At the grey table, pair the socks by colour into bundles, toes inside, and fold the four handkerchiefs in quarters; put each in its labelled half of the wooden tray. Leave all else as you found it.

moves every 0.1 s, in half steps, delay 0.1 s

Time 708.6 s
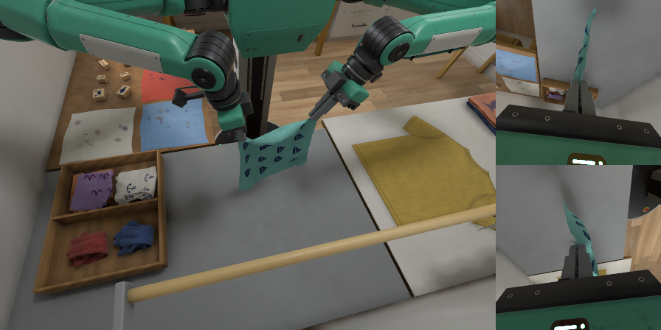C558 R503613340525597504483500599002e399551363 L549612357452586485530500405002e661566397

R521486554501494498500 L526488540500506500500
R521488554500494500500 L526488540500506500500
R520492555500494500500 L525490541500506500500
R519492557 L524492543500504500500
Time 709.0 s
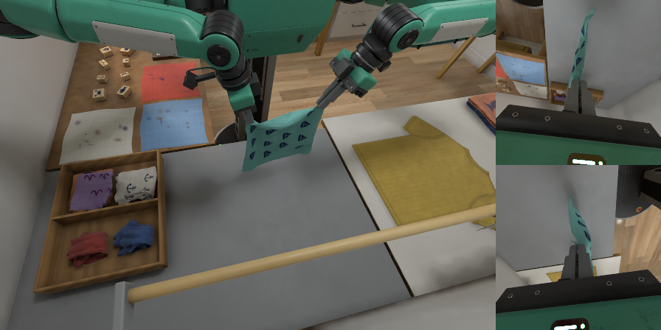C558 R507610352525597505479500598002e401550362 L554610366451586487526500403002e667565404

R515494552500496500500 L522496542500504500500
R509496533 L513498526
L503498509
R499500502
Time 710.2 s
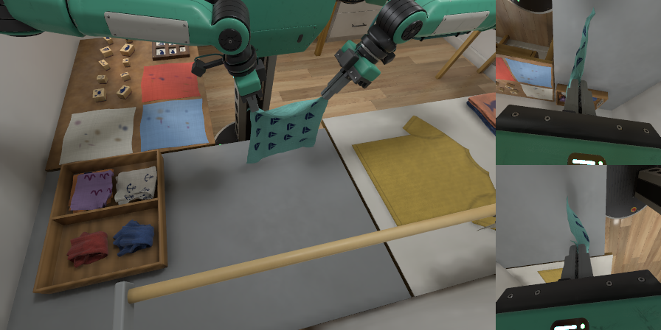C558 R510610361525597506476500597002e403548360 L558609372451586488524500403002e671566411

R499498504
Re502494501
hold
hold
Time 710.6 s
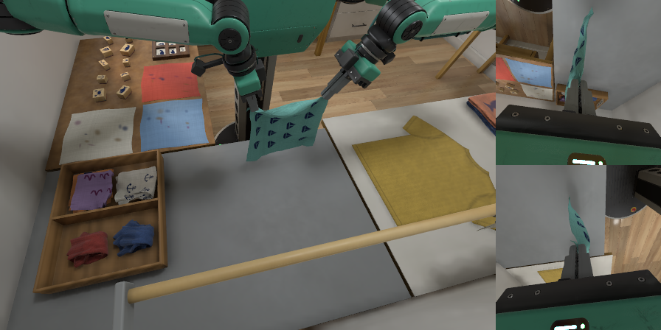C558 R510610361525597506476500597002e403547361 L558610372451586488524500403002e671566411

hold
hold
R498520492 L506518495
R496540481 L510538485e503520502
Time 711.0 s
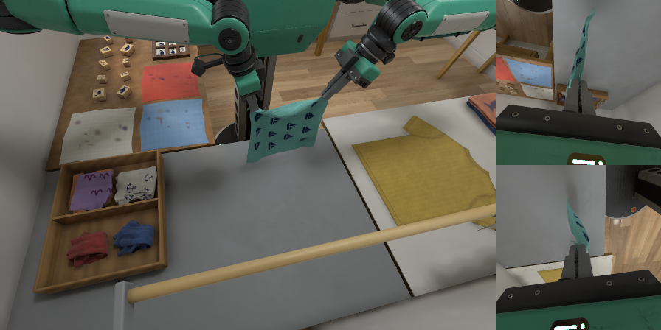C558 R510610361525597506476500597002e403547361 L558610372451586488524500403002e671566411

R499544473503500499500 L511546476503500499500e503522499
R500542471506500502500 L511544474504500501500e498522496
R503540471506500502500 L509540472506500502500
R506538470506500502500 L510538471506500502500
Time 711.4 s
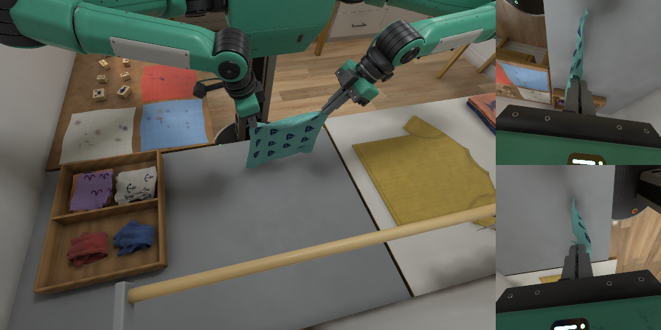C558 R510620354524597509476497597002e404552358 L560620366450586491524503403002e672570411

R506538470506500502500 L509538470507500500500
R504536469504500501500 L508538471
R504536469504500501500 L508538471504500501500
R506536470503500502500 L507536468506500502500
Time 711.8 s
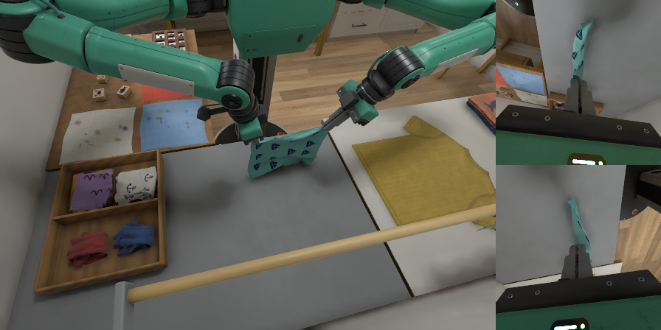C558 R511628348523596513476492597002e408556355 L562628360450586494523507403002e670575409

R507536468503500502500e522514481 L507536468
R505536467504500501500e524514483 L507536468504500501500
R505536467504500501500 L508536467504498501500
R507536468504500501500 L508536467504498501500
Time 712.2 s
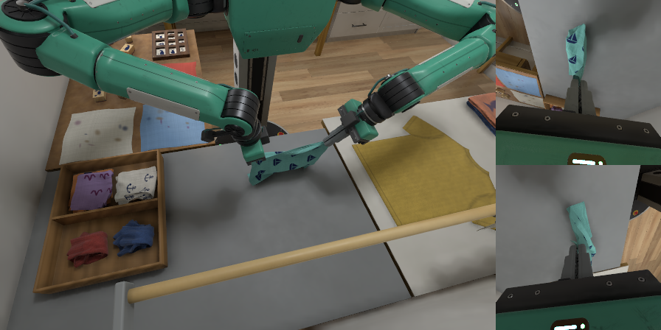C558 R513636340522596517476488596002e412560351 L564636353449586498523512403002e668581406

R507536468 L507536468504500501500
R505536467503500502500 L507536468
R505536467 L509536470502500501500e484516484
R508536467502502501500 L509536470504500501500
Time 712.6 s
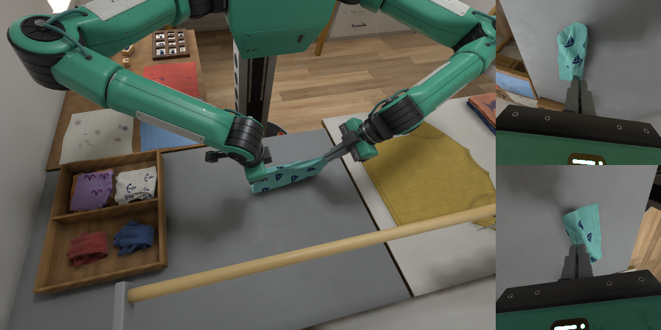C558 R515645333521596520476485596002e417565348 L566645345448586501524515404002e665585403

R507534466504502501500 L508534467504500501500
R507534466504500501500 L507534466504500501500
R507534466 L508536467
R505534467502500501500 L508534467502500501500
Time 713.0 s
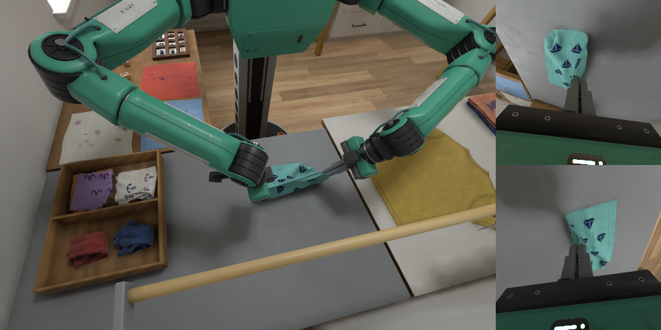C558 R517654324521595524477481596002e423570344 L568654336447585504523519405002e661589399

R507534466503500502500 L508534467504500501500
R507534466504500501500e537520484 L508534467504500501500
R507532466504500501500e536522486 L508534467504500501500
R508532464503500502500e542528485 L508534464504500501500
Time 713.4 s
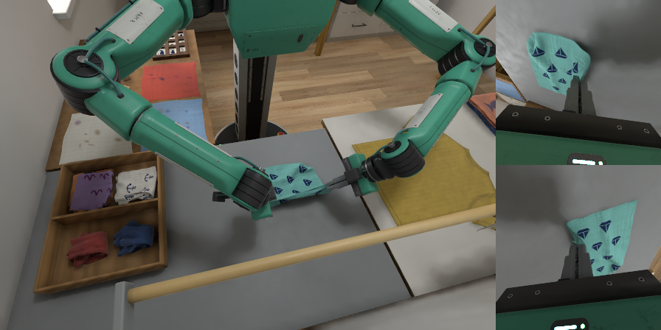C558 R519662316520594527477478595002e429575342 L570662328446584507523522405002e657594396

R508532464503500502500 L508534464504498501500
R508530464504500501500 L508532464504498501500
R508530464 L509530465
R507528461 L509528462
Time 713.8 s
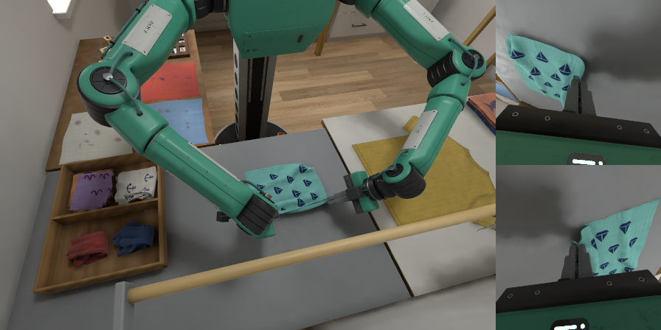C558 R521670307519593530477474594002e437581339 L572670320446583510523526406002e650599391

R508526460 L510526461500500500500
R507522461 L509524462
R504514476 L506514477
R500502493499500502500
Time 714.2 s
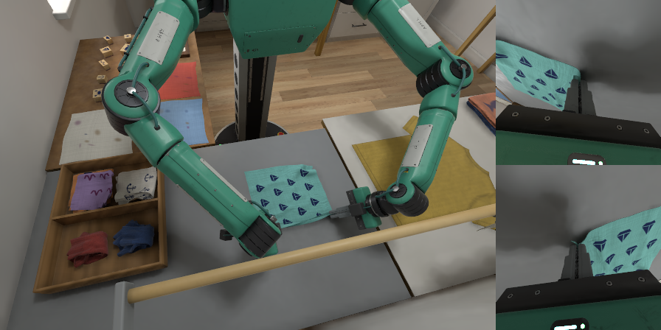C558 R523676299520593531477474594002e446586338 L574676311445583510523527406002e643603387

hold
R499496504500500500500
hold
hold
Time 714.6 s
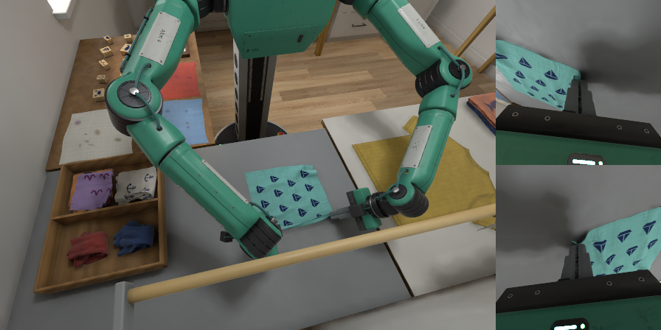C558 R523676298519593531477474594002e447587338 L574676311446583510523526406002e642603387

hold
R499498502 L499498502
L500498500
hold
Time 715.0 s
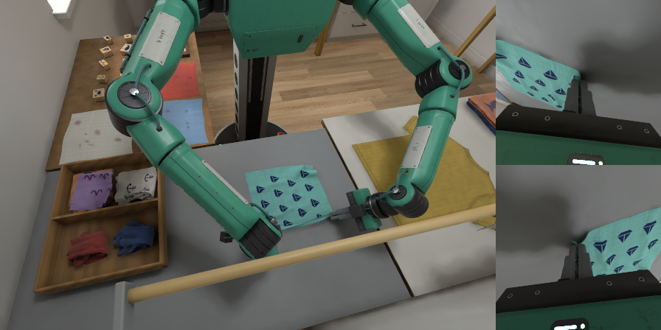C558 R523676298519593531477474594002e447587338 L574676311446583510523526406002e642603386

R499498502
hold
R499498502
R499498497496500499512 L501496498496500499512
R503498492485500497500 L503496492486500495500
R504498488476500496523 L504498488477500494518
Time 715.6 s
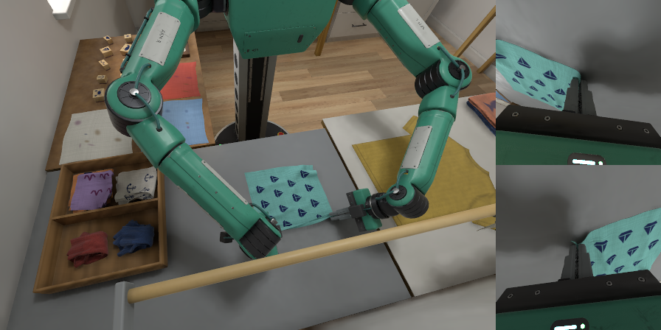C558 R523676298520593530477475594007e446587338 L574676310446584509523525406012e642603386

R503500485472500495500 L505500486473500494500
R503500485470500494507 L505500486470500494508
R504500488473500494500 L502498487472500495500
R503498485477500494500e493488500 L503498485476500496500
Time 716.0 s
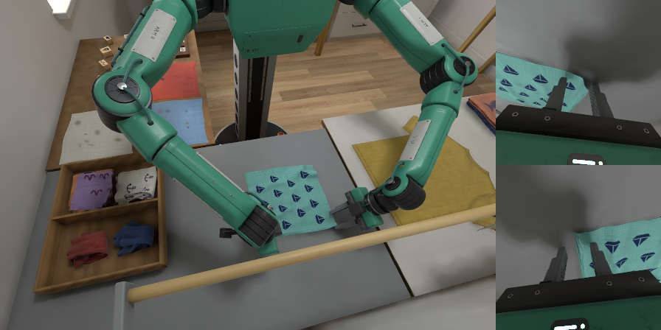C558 R524677294524597510477495597037e441584339 L575676307450586492524505403038e646602389

R505496482482500495500e501492498 L504498481482500495500
R507496476488500496500 L507498476488500496500
R505498472496500499500 L506496473
R505498479 L505498479
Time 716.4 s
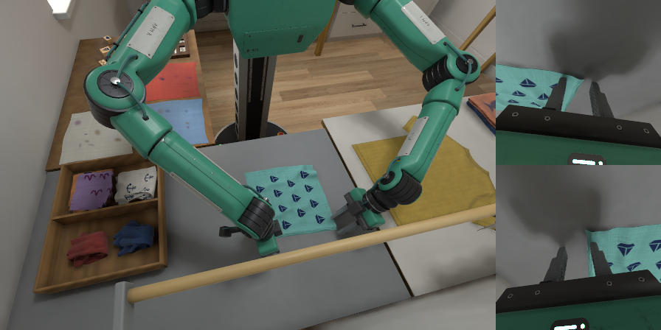C558 R525676290527596497477510597037e440582339 L576676302453586480523490403038e647602390

R503498492 L501496491
L500496500
hold
R499496502
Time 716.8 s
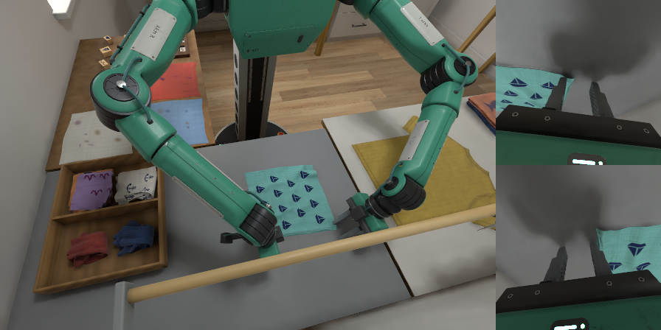C558 R526677287527596497477510597037e442583338 L577676299453586480523490403038e646602389

hold
R499492502500500500503 L501494503
R501470503502500497500 L501470503503500499500
R499446504505500496500 L501446503506500499503
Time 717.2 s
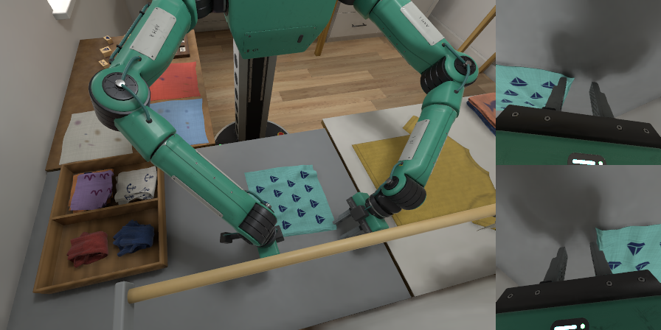C558 R526675287527596497477509597040e441583338 L577675299453586480524490403038e646602389

R498450511508500496500 L498450511507500497500e501468488
R498466520507498493500 L496468519508498496505
R493478539508498491500 L493478534507498497500
R489482558508500491503 L488482553507500497500
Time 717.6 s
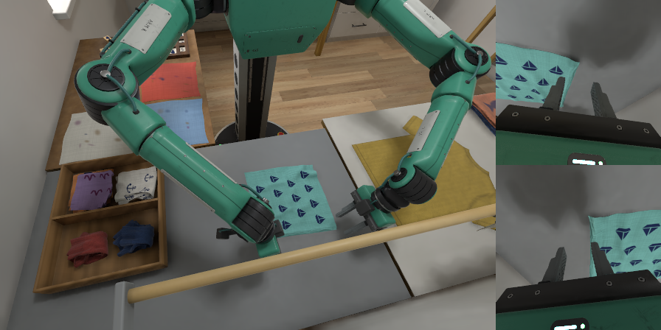C558 R525666290532595503476505597040e437580339 L577666302455588484524495403043e647595388

R485488567507500490500 L486486563505502496500
R486492570506500492500 L486490566505500496500
R486498566505500493500e465496515 L486496563505500496500
R490502561505500496500 L486500556
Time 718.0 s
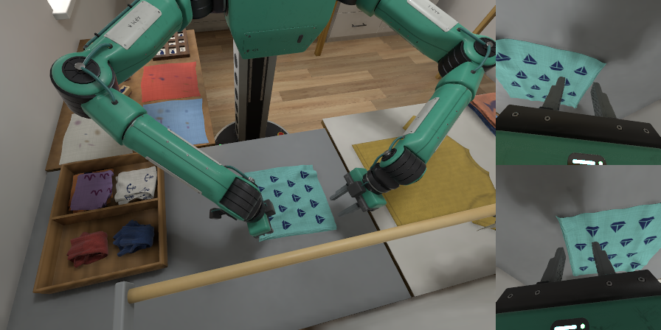C558 R522664302537593507477502597043e426579343 L574664314457590488524498403043e653592391

R491508559505500496500 L487508554503500499500
R492512558 L487514554503500499500
R492518558502500497500 L485518553
R494520554 L488520550
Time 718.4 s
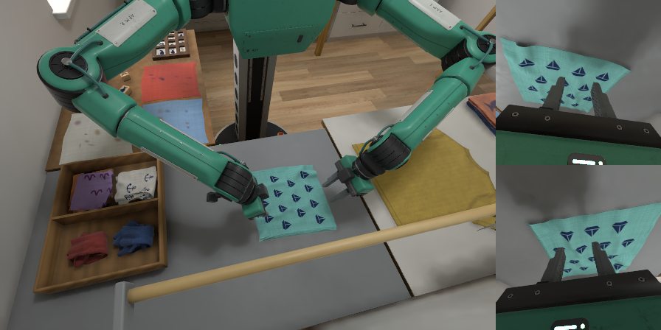C558 R519666315540591509477500597043e419578346 L570666325458590489524500403043e656591395

R496512534 L493512532
R499502512 L498502511
L499498502501500498500
hold
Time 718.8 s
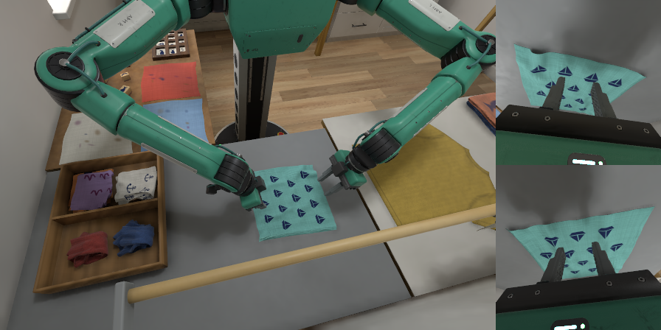C558 R518669322541591510477500597043e416580348 L568669332458590490524500403043e658592397

hold
R497510505500504500500 L497512501500504500500e491502492
R494524505500506500500 L496526499500508500500
R494530505500506500500 L494530498500508500500
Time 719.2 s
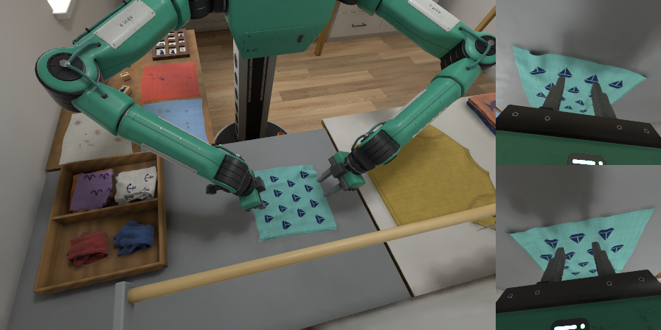C558 R518671322541591509479499598043e416580348 L568671332459591491522500402043e657592395

R497530505500506500500 L496530499
R498530503e511512495 L498530503499502502500
R498528503 L501528503
R501516503 L501516503
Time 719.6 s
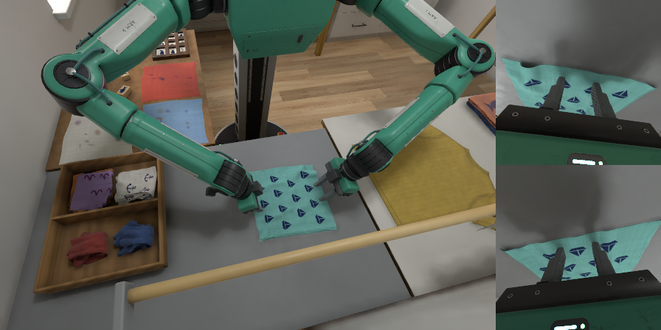C558 R517677323541591508482499598043e417583348 L567677331458590492519500402043e655596394

hold
hold
hold
R501502503500500500490 L501502503501500498490
R501502503500500500490 L501502503501500498490
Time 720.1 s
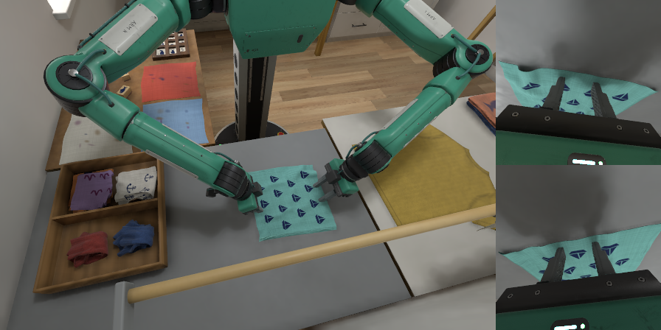C558 R517679323541591508482500598043e417584348 L567679331458590492519500402043e655597395

R501502503500500500490
hold
R499502502499500502490 L499502502500500500492
R499502502499500502490
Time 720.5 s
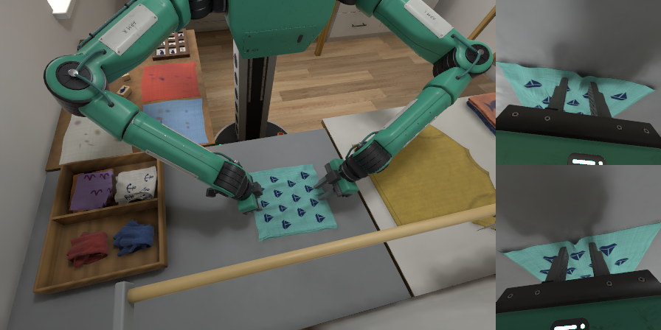C558 R517679323542591508482500598034e417584348 L567679331458591492519500402033e654597394

R501502503500500500495
hold
R501502503500500500493 L501502503502500501490
L501502503500500500490
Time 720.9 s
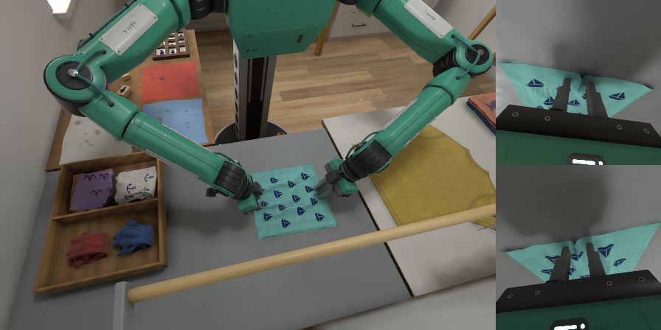C558 R517679323541591508482500598023e417584348 L567679331458590492519500402017e654597394

hold
hold
R499502502500500500491 L501502503500500500493
hold
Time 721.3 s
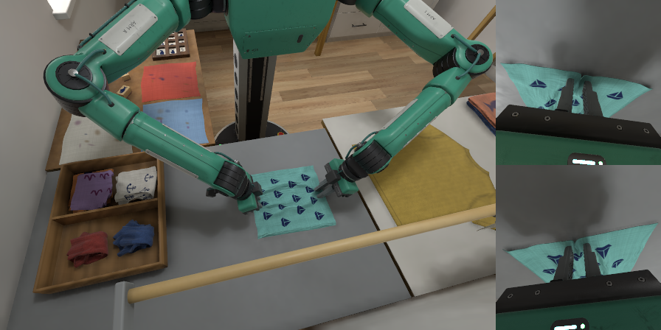C558 R517679323542591508482500598008e417584348 L567679331458590492519500402008e654597394

hold
L501502503501500498495
hold
hold
